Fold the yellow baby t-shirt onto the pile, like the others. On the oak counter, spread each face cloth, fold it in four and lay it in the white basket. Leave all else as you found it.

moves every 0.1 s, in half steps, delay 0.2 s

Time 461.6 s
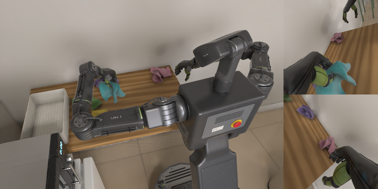C545 R554710501494600506432491573057t515511624i521583626m504583626r488583622l472585609e651660489 L450693466505600507449509415008t513465624i521442626m504442626r487446622l472447609e438660369

L464492490500472500500t505478492
L463492491500472500500m500509496r500504499
L463492491500474500500
L464494490502474501500
L464494490501472503500
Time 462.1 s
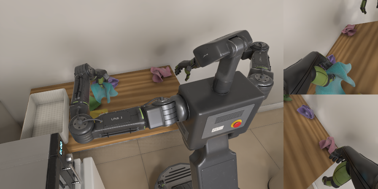C545 R554710501494600506432491573057t515511624i521583626m504583626r488583622l472585609e651661489 L439692464503600508473509404008t512465624i522442626m504442626r487446623l473448609e439656363

L466494491500472500500
L464492490500472500500
L462494489500472500500
L462494489502472501500r501505498
L462496489501472503500
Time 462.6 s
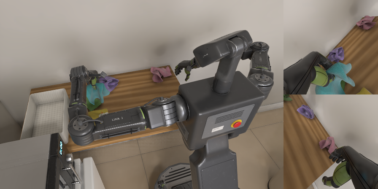C545 R554710501494600506432491573057t515511624i521583626m504583626r488583622l472585609e651661489 L428691461501600509498509400008t511465624i522443626m504442626r487447623l473448609e441653359

L464496490499474502500
L464494490500474500500
L463494487500472500500
L463496487502472501500
L463496487502472501500
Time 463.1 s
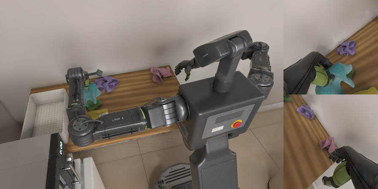C545 R554710501494600506432491573057t515511624i521583626m504583626r488583622l472585609e651661489 L417690459498600508524509403008t510465624i522443626m504442626r487448622l473448609e441651358

L466496486499472502500
L466496486499472502500
L466496486501472503500
L467496485502472504500
L467496485502474504500
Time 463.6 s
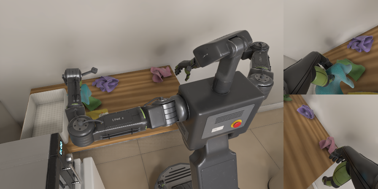C545 R554710501494600506432491573057t515511624i521583626m504583626r488583622l472585609e651661488 L407690456496600508546509412008t510465624i522443626m504442626r487448623l473448609e441651357

L468496483501474503500
L468498483502472501500
L468498483502472501500
L469498481501472503500
L470496479501472503500
